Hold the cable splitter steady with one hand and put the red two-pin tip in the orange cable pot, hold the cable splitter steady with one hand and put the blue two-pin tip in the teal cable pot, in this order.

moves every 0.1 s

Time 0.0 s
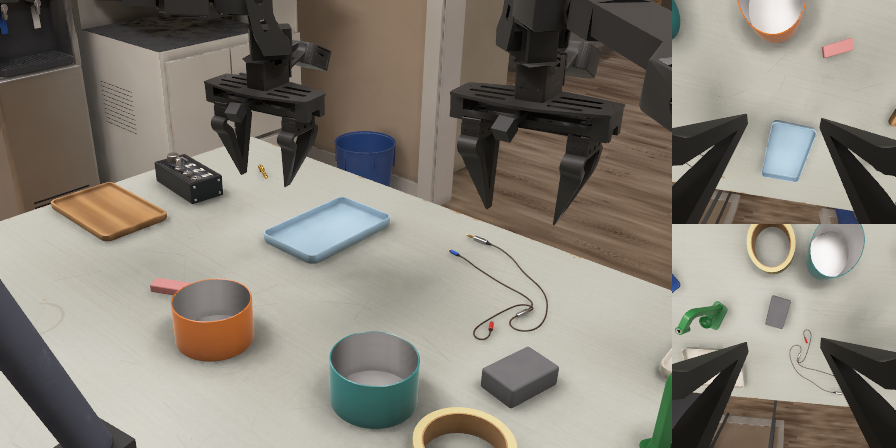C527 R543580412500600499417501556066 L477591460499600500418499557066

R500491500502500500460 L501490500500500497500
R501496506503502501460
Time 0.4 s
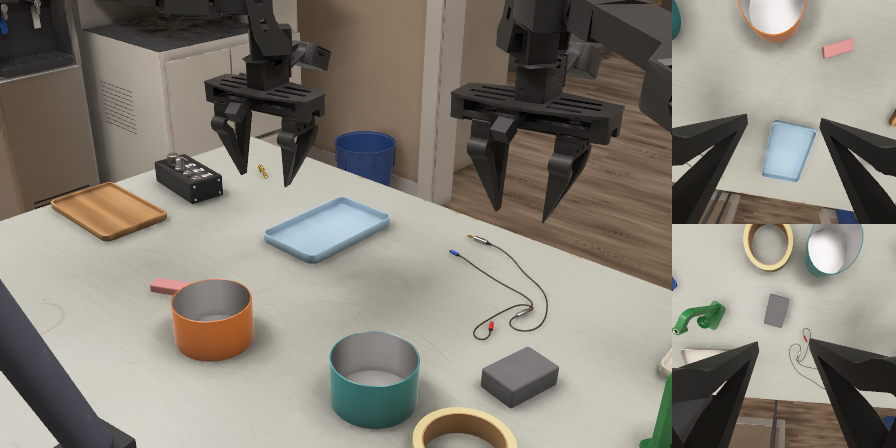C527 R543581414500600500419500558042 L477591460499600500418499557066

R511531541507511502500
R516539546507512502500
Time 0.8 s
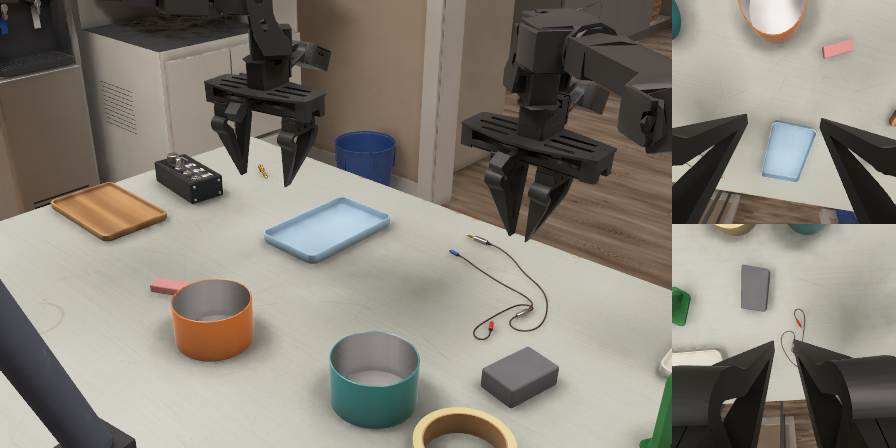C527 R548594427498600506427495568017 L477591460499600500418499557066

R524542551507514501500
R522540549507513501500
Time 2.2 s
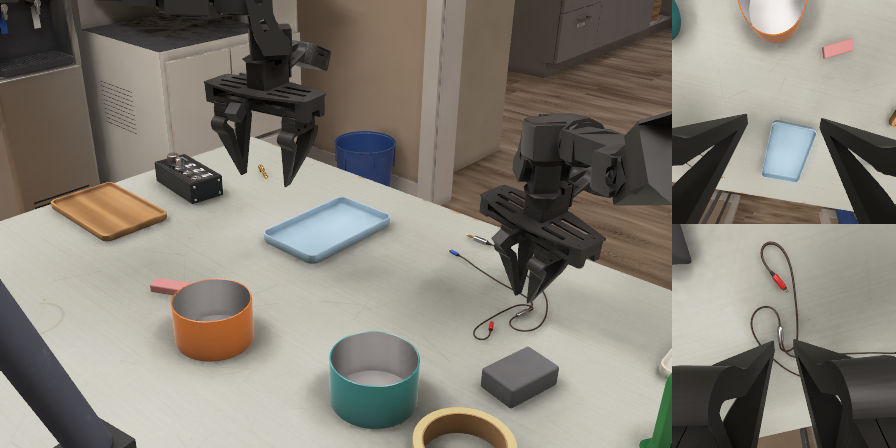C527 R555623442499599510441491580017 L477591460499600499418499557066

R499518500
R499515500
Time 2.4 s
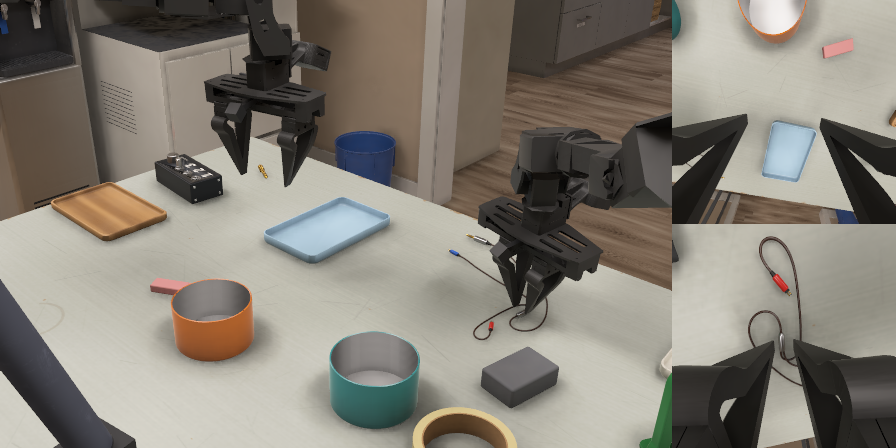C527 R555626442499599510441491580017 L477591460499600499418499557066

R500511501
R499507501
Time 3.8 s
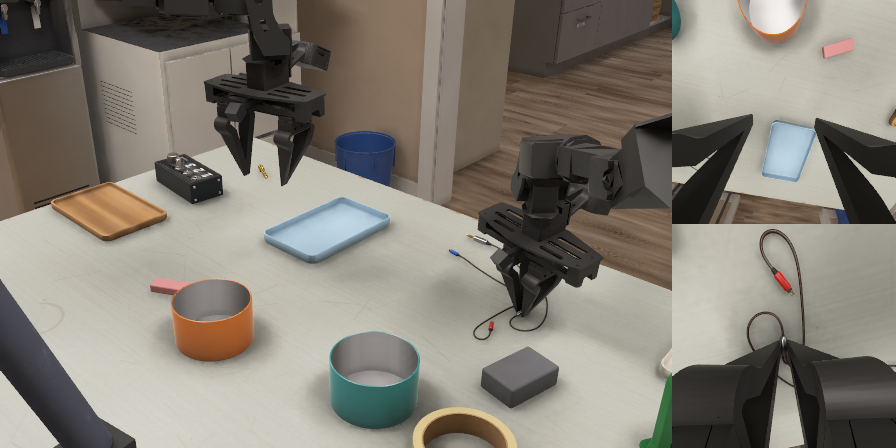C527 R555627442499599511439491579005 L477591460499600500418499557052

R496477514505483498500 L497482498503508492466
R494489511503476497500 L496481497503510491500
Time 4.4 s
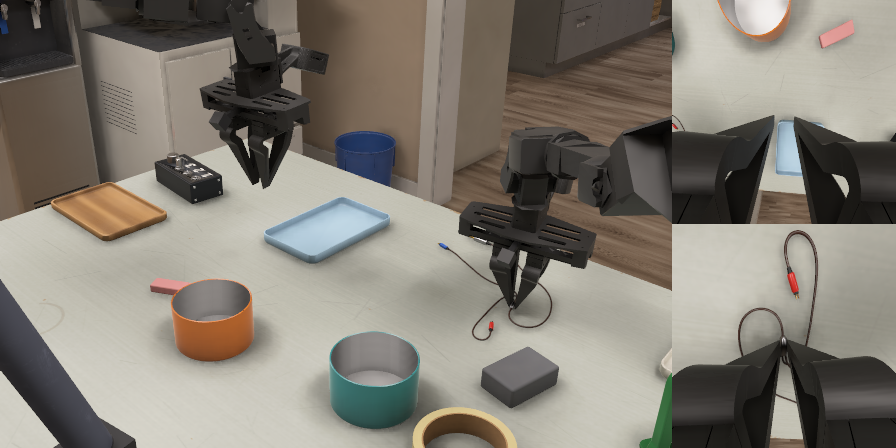C527 R552626444499599511410494544005 L476593459506600503429503570018

R483492510502457495500 L497493497505516489500
R480491511502457495500 L497493497504516489500
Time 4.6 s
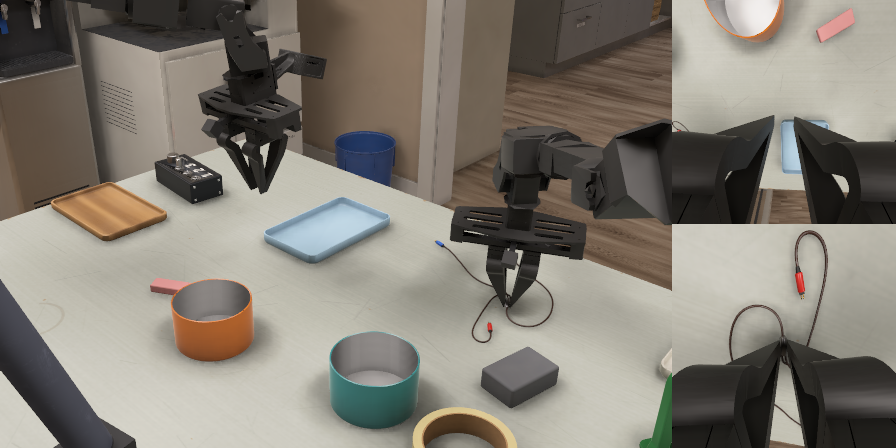C527 R550626445499599512402497521005 L475595459510599504435503576018

R478491511502457496500 L499493497504516489500
R477491511502457496500 L501492496504516489500
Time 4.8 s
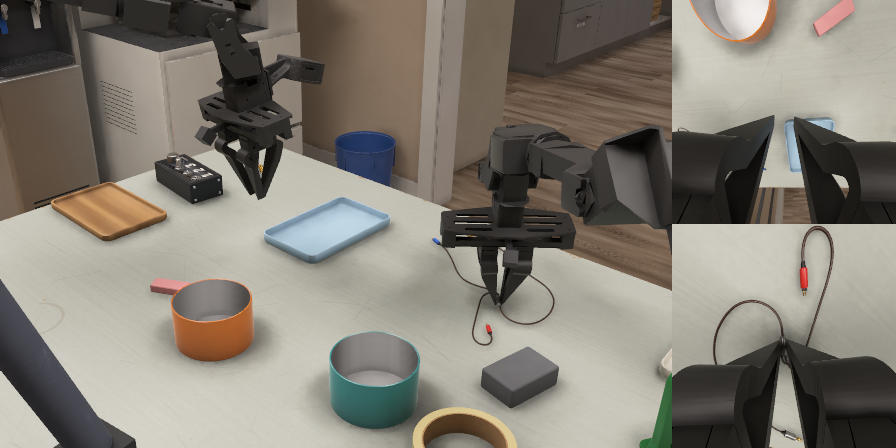C527 R547626446499599511400499497005 L475597459514599505442504582018

R475492512504457496500 L503492496504516489500
R473492513506457496500 L504492495503516489500
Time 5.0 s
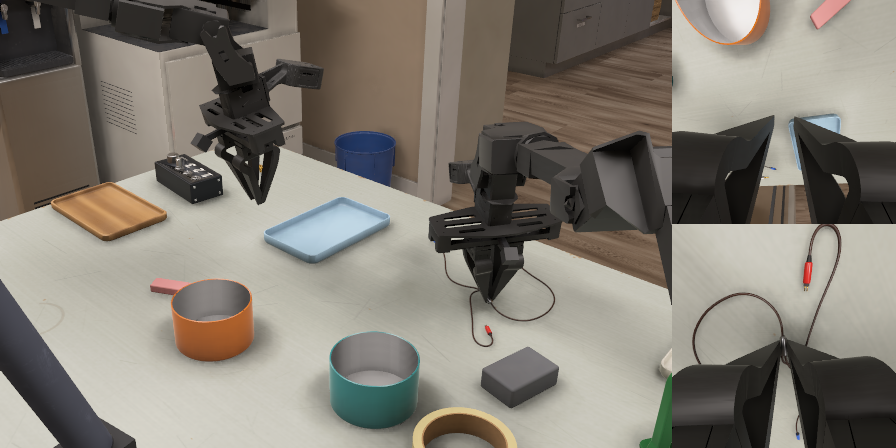C527 R543626447498599512404502472005 L475598458517598505450504587018

R470493511506457496500 L505492495504515489500
R468494510507457495500 L505492495504515488500
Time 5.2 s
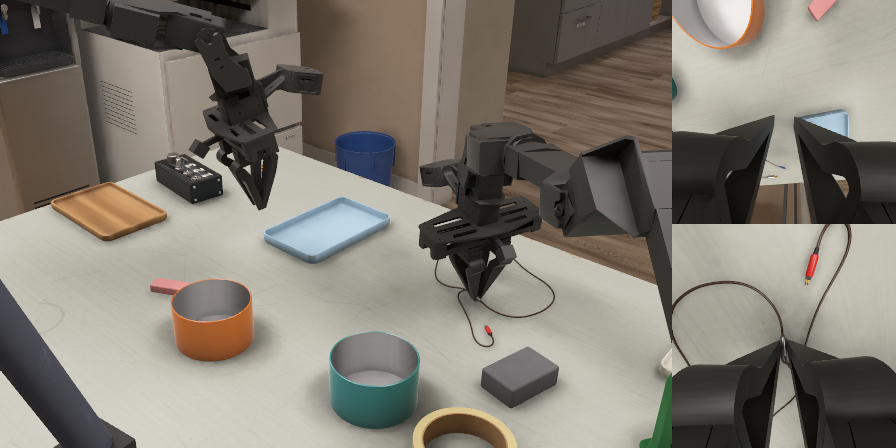C527 R539626449498599513414504450005 L476600458521598505458505591018

R467495507506457495500 L505492495504515488500
R466495505506457495500 L505491496504516489500
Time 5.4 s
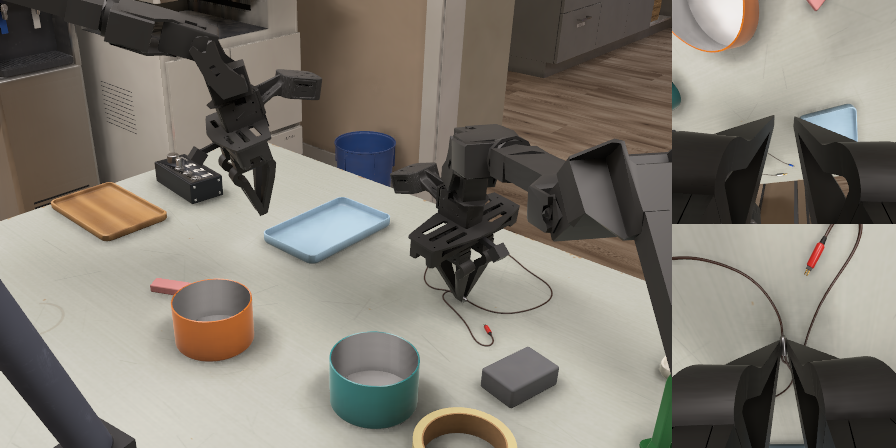C527 R535627449497599514428508431005 L476601457525597505466504594018

R466495503506457495500 L506491497504515489500
R466496501506458495500 L506491499504514489500
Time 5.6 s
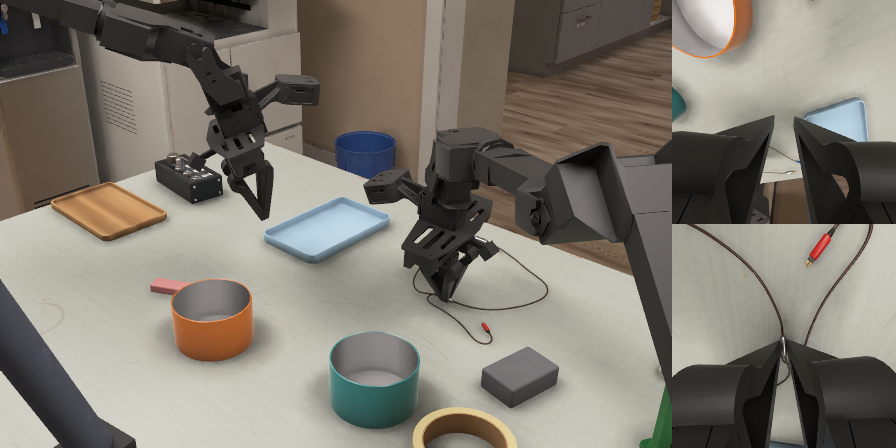C527 R530627449496599515447511416005 L477603456529596504475504597018

R467496500506461495500 L506490499504513489500
R470497498506465496500 L505489500503512490500
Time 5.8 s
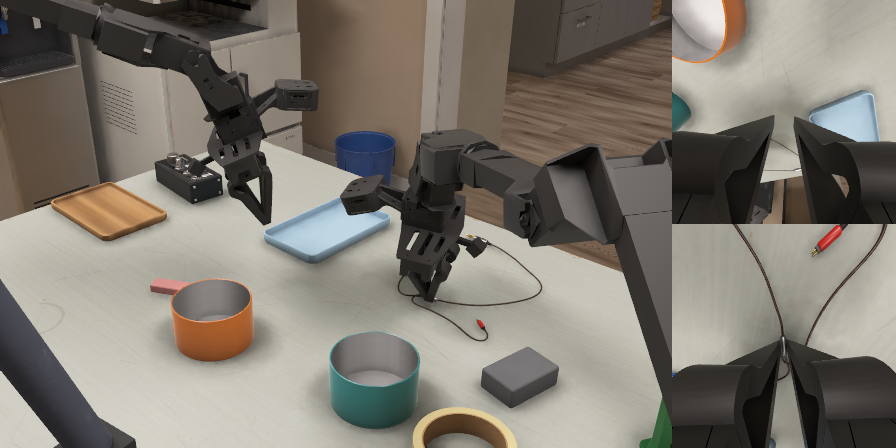C527 R525627449496598517468515406005 L478604456533594503483503598018

R473496499506470497500 L505488500503510491500
R473497499505474498500 L504487500503509492500
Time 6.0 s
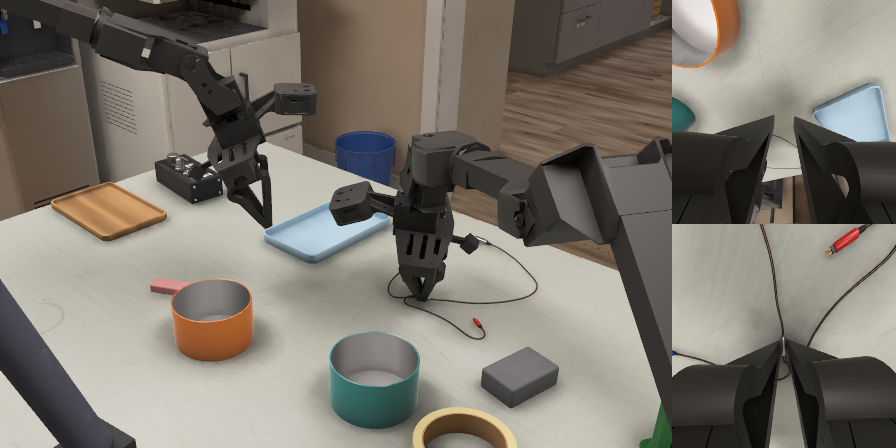C527 R523627449495598519486518403005 L478605456535594502489502599018

R475497498504480499500 L504486500502506492500
R479497497503486499500 L503485500501504493500
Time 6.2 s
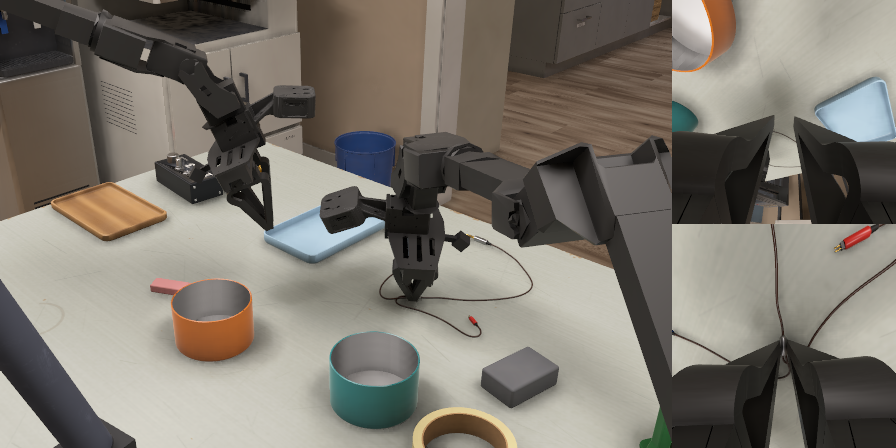C527 R521627449494598520495520402005 L479606456536593502493501600018

R484497497502492500500 L502484501501502494500
hold
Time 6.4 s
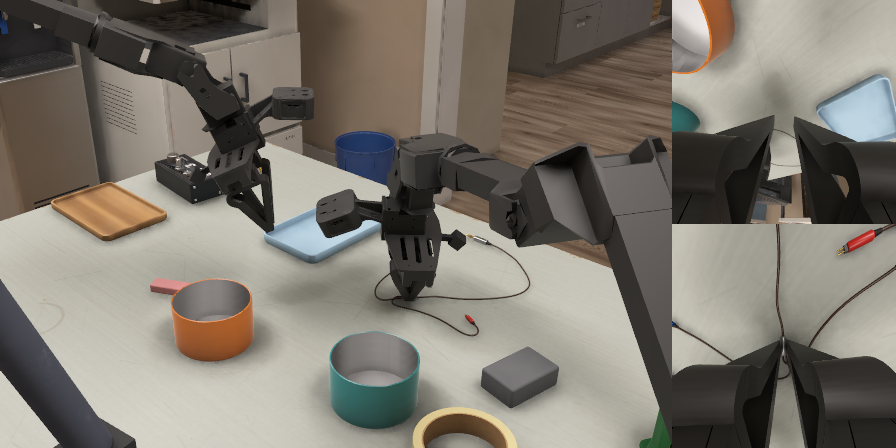C527 R519627449494598521503521402005 L479606456538593501495501600018

hold
hold
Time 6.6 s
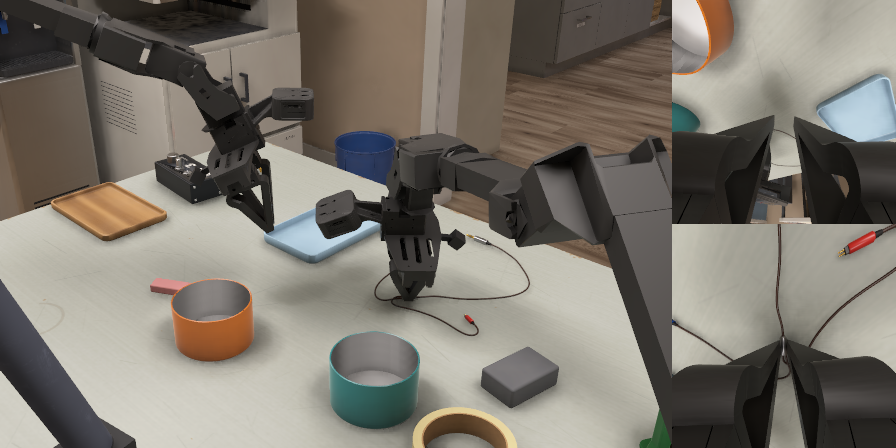C527 R519627449494598521503521402005 L479606456538593501495501600018

hold
hold
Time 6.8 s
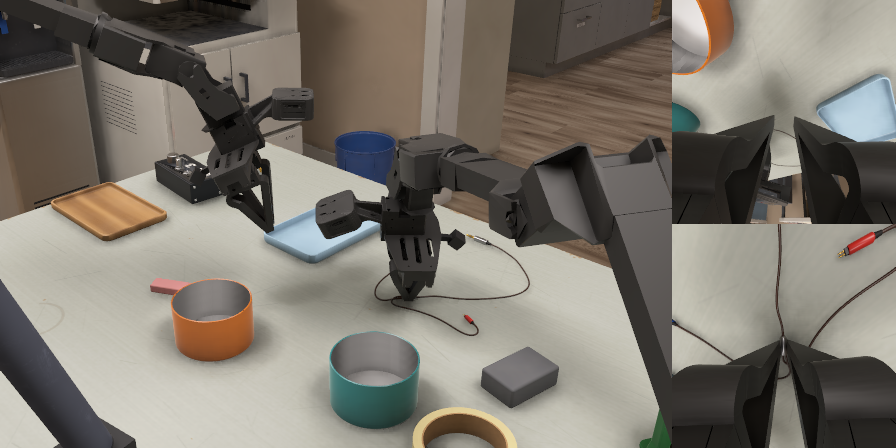C527 R519627449494598521503521402005 L479606456538593501495501600018

hold
hold
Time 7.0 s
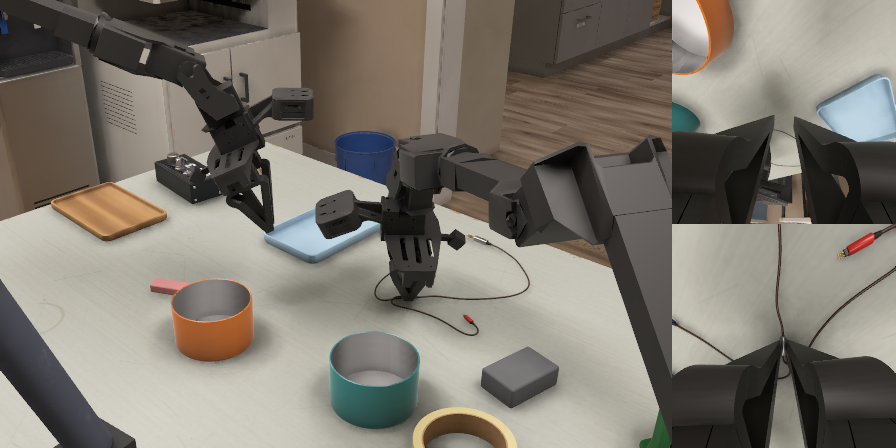C527 R519627449494598521503521402005 L479606456538593501495501600018

hold
hold
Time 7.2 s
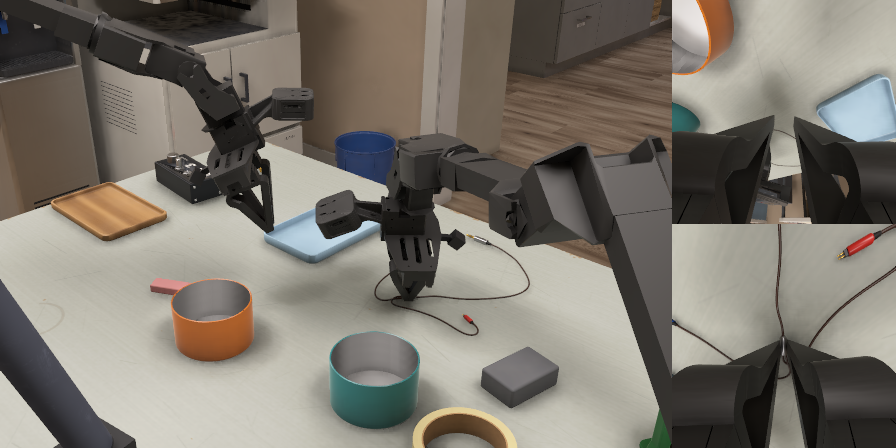C527 R519627449494598521503521402005 L479606456538593501495501600018

R492495499500499501500
R497493501500500501511
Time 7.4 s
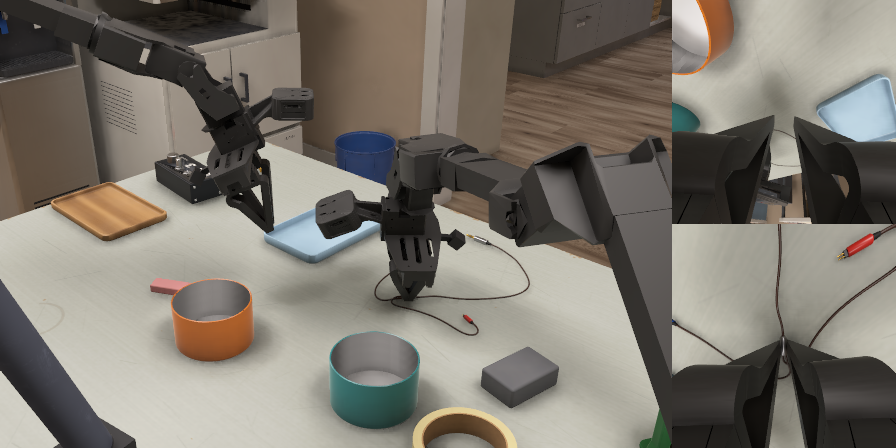C527 R519627449494598521503521402005 L479606456538593501495501600018

R498492501
L502482501
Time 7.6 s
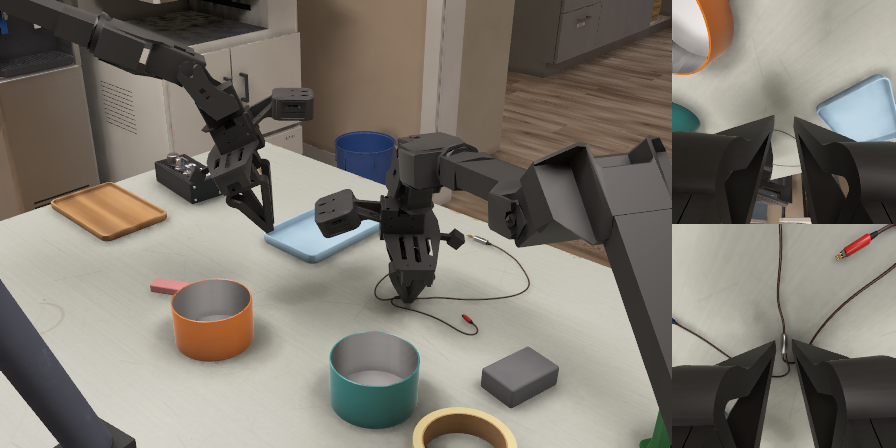C527 R519627449494598521503521402016 L479606456538593501495501600018

hold
R500489503502500502500 L504483501
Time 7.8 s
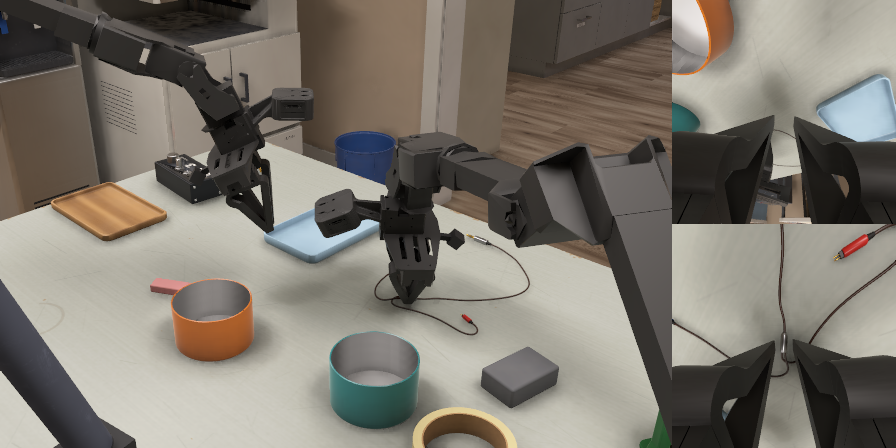C527 R519627449494598520503520402016 L479606456538593501495501600018

R501469505503501505500 L514488502499500495500
R504447505505503509500 L527493503497501494500
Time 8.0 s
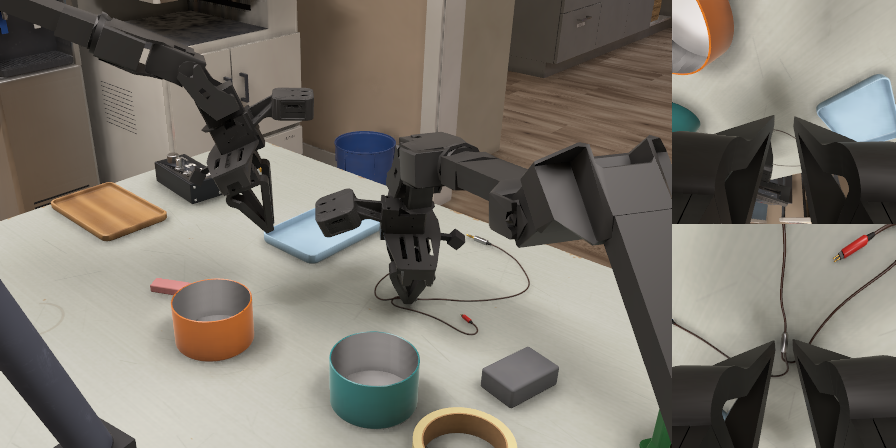C527 R519627449493598520503520402016 L479606455538592501496501600018

R514437496503505512500 L544499504496501493500
R526430488502506515500 L555507502495501493500
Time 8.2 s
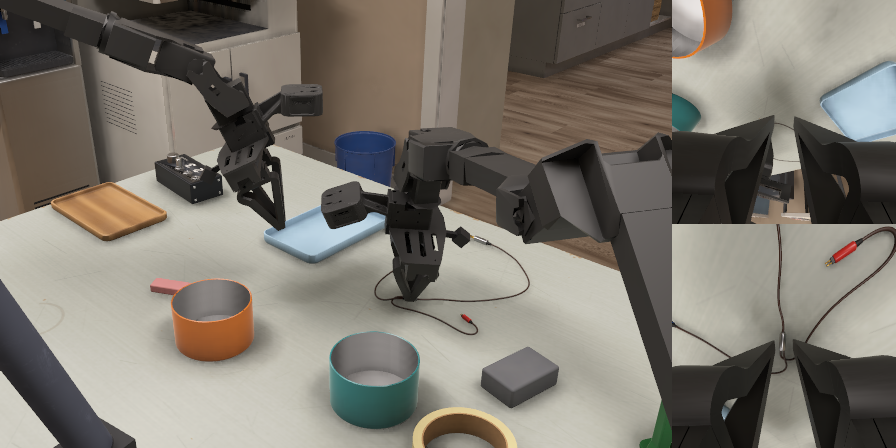C527 R519625448490598518501518402016 L482605456540592499496503600018

R537435480501507517500 L560508497495502494500
R544445476501507518500 L562507492495503495500
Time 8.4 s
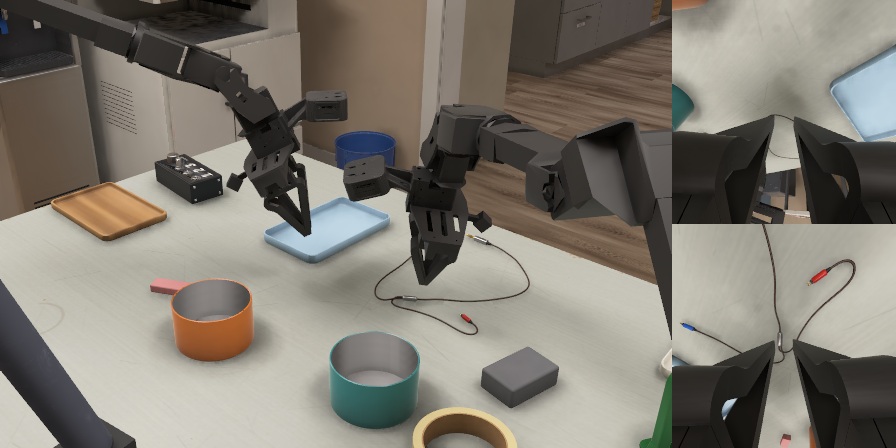C527 R525617445481597517496516401016 L493608456543590496497506600018

R547453472501508518500 L563504488497503496500
R547459468502508518500 L562503486499503497500
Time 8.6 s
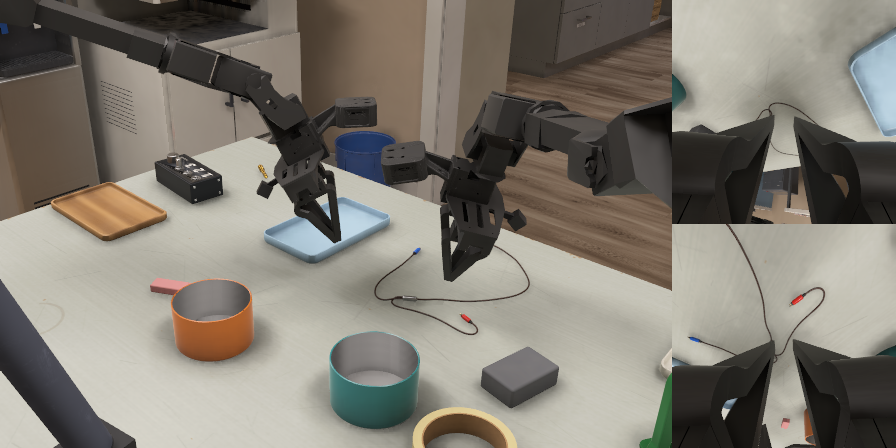C527 R532613440473595515491513401016 L502610455544589493499508600018

R542466467501508517500 L556504485501503498500
R536471468501507516500 L547507487502503498500
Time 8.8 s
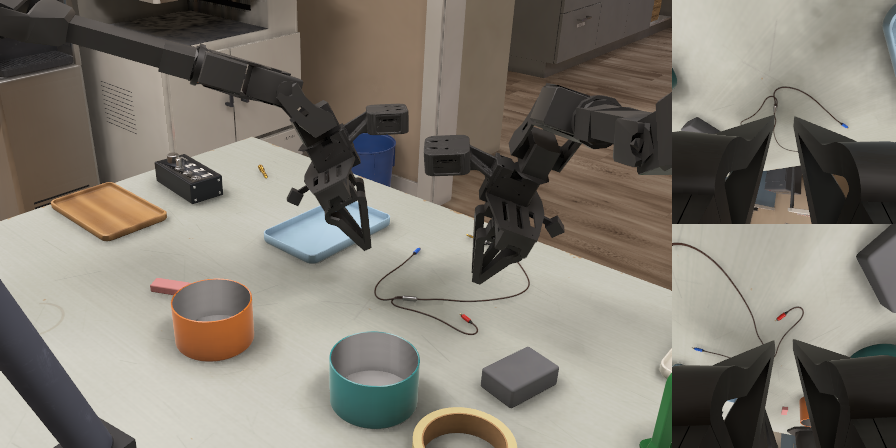C527 R539611435465593514486510401016 L511611453544589492500509600018

R527474474502506513500 L534509490502503498500
R519476480502504509500 L524508493502503497500
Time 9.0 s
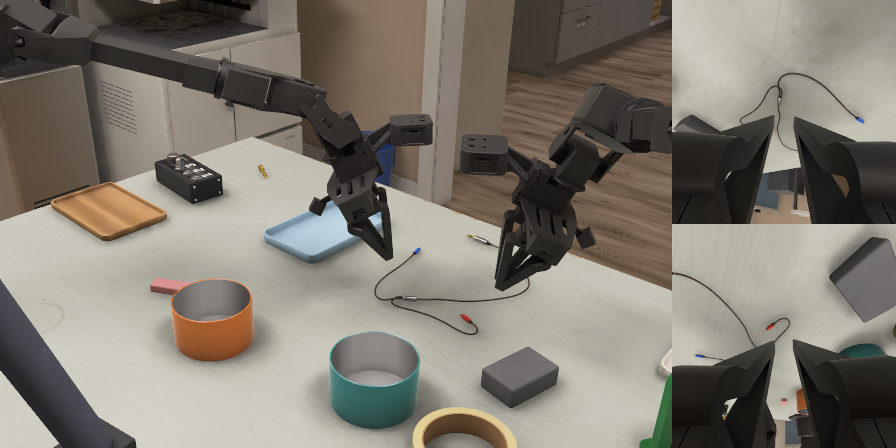C527 R544610430458590514482506402016 L516614451544589492502507600018

R511477488503503506500 L515502496
hold
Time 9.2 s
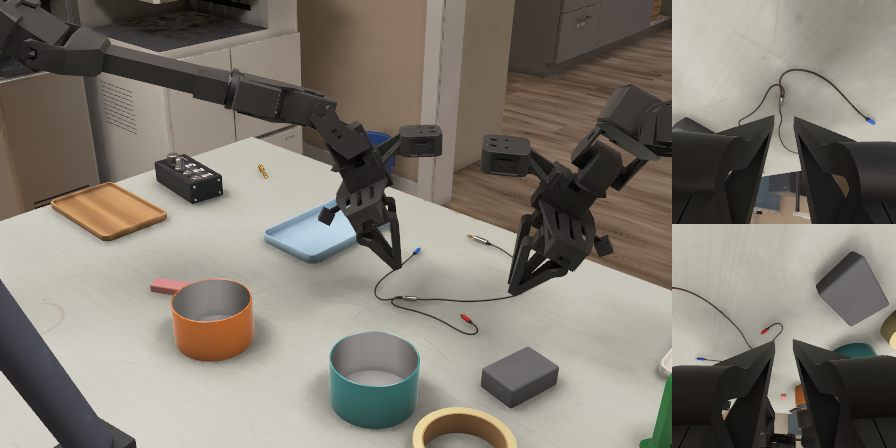C527 R547609427455588513480505402016 L518617450544590492503507600018

L508492498
L507491499
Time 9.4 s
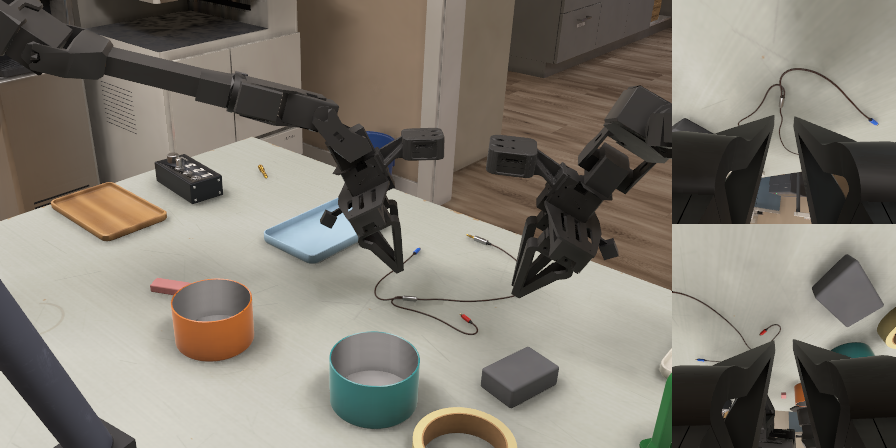C527 R547609427454588514479504402016 L519617450544589492503507600018

L507492499
L512497497
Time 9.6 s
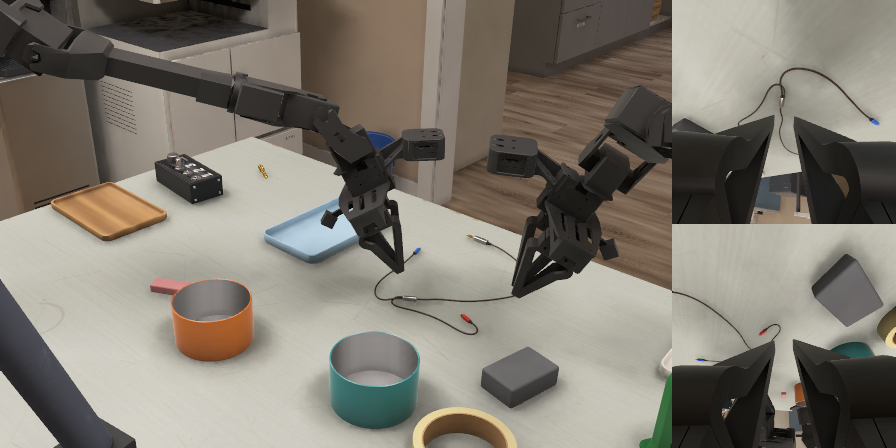C527 R547609427454588514479504402016 L519617450544589492503507600018

L517503495500500496500
L519510493
